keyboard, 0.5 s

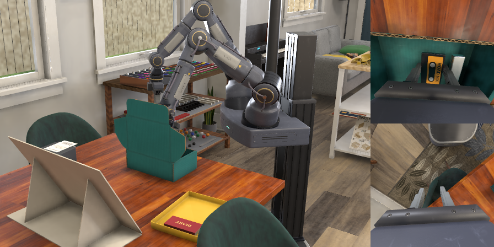R -136 588 2065, 0 100 0, 23 0 -97, 40. L -79 717 1635, 0 100 0, 81 0 -59, 55. Base. Camera 734, 0 31 95, 100 0 0

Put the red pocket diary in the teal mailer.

L> r13 z15
